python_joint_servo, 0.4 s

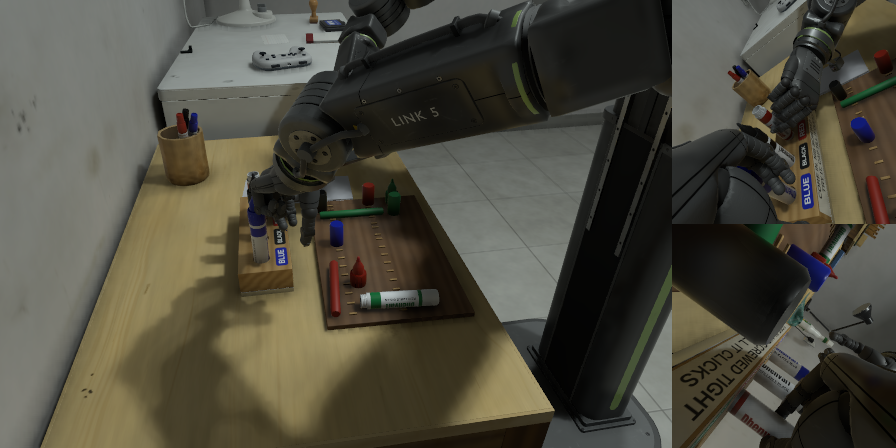R joints 58 27 -104 85 -73 -28 55, 570 24 832, 96 19 -18, -20 98 -2, 8, tips 13 24 104, 13 52 106, 6 38 52, -9 36 47, -18 35 43. L joints 82 49 -108 92 108 -32 -37, 527 160 857, 0 -2 -100, -41 91 -2, 31, tips 13 -17 104, 20 -61 105, 5 -61 106, -8 -34 55, -18 -33 50. Torso joints 734. Base. Camera 555 682 1195, -13 -83 -54, -99 16 -1
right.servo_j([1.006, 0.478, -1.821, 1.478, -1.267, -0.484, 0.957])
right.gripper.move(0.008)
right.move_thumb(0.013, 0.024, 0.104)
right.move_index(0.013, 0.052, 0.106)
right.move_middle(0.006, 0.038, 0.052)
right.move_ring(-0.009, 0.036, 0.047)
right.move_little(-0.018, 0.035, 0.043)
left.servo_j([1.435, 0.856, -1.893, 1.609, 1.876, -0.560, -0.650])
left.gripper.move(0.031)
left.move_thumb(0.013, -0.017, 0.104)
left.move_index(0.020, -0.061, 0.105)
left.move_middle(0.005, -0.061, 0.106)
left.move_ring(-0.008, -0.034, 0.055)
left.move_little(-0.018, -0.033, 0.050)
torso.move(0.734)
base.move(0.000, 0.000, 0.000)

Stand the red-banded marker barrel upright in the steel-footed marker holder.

right.servo_j([0.986, 0.460, -1.823, 1.435, -1.324, -0.490, 1.009])
right.gripper.move(0.000)
right.move_thumb(0.012, 0.033, 0.102)
right.move_index(0.014, 0.043, 0.103)
right.move_middle(0.006, 0.038, 0.053)
right.move_ring(-0.009, 0.035, 0.047)
left.move_index(0.020, -0.062, 0.105)
left.move_little(-0.017, -0.033, 0.049)
